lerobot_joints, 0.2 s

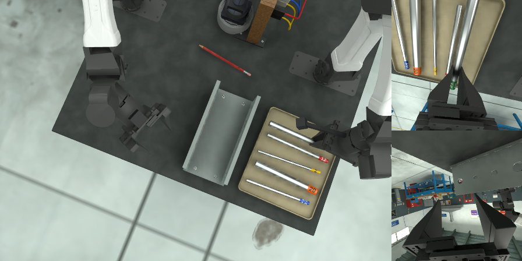R joints 22 5 119 6 51 -30, 418 -56 113, 31 81 -50, -94 34 -3, 75. L joints -23 -14 133 56 82 64, 269 321 56, 14 -10 -99, -99 4 -14, 15. Camera 470 66 982, -12 -5 -99, -37 93 0
{"right_j1.pos": 22.1, "right_j2.pos": 4.9, "right_j3.pos": 118.6, "right_j4.pos": 6.4, "right_j5.pos": 50.6, "right_j6.pos": -29.6, "right_grip.pos": 100, "left_j1.pos": -23.4, "left_j2.pos": -14.1, "left_j3.pos": 133.4, "left_j4.pos": 55.7, "left_j5.pos": 81.5, "left_j6.pos": 64.3, "left_grip.pos": 20}

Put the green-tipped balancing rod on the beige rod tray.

{"right_j1.pos": 22.1, "right_j2.pos": 4.9, "right_j3.pos": 118.6, "right_j4.pos": 6.4, "right_j5.pos": 50.6, "right_j6.pos": -29.6, "right_grip.pos": 100, "left_j1.pos": -23.4, "left_j2.pos": -12.5, "left_j3.pos": 134.2, "left_j4.pos": 56.4, "left_j5.pos": 83.3, "left_j6.pos": 64.0, "left_grip.pos": 7}
